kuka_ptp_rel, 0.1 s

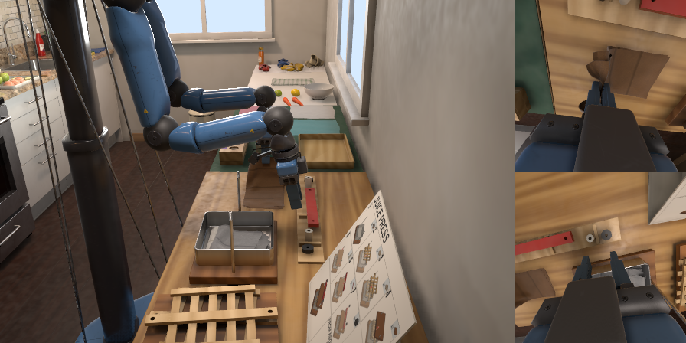R joints 22 3 102 3 -94 -7, 472 -365 157, 20 -4 -98, -25 -97 -2, 37. L joints -22 8 88 1 -96 9, 458 61 108, 0 -1 -100, -23 -97 1, 8. Torso joints 842. Base. Camera 232 -1426 709, 12 91 -40, 99 -14 -3

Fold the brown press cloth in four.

L: PTP_REL {A1 -2.06, A2 0.37, A3 0.02, A4 -1.15, A5 -0.42, A6 1.94}
L: GRIP(8.0)
